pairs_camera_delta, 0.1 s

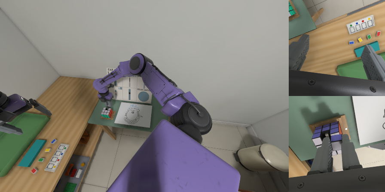R -286 67 777, -2 69 72, 97 18 -15, 20. L -456 104 396, 0 61 79, -64 61 -47, 94. Base. Head -50 52. Camera 1530, 0 -61 -79

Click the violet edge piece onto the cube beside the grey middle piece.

R: position x=-27 y=+14 z=+11 rotation rx=+0.0 ry=-3.8 rz=-4.1 grip=-20 | L: position x=+1 y=+0 z=+0 | base forward=+0 left=+0 turn_left=+0.0 | head pan=+0.1 tilt=+0.1
